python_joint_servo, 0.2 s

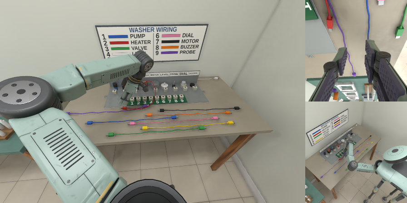R joints -54 113 89 105 88 104 49, 720 107 143, 5 47 -88, -99 12 0, 29. Torso joints 600. Base. Head -5 42. Camera 240 -7 553, 74 -6 -67, -9 -100 0
arm.servo_j([-0.941, 1.980, 1.560, 1.825, 1.533, 1.813, 0.853])
arm.gripper.move(0.029)
torso.move(0.600)
base.move(0.000, 0.000, 0.000)
head.move(-0.087, 0.732)

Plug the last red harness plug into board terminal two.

arm.servo_j([-0.940, 1.981, 1.560, 1.826, 1.532, 1.815, 0.851])
base.move(0.004, 0.025, 0.000)
head.move(-0.089, 0.732)
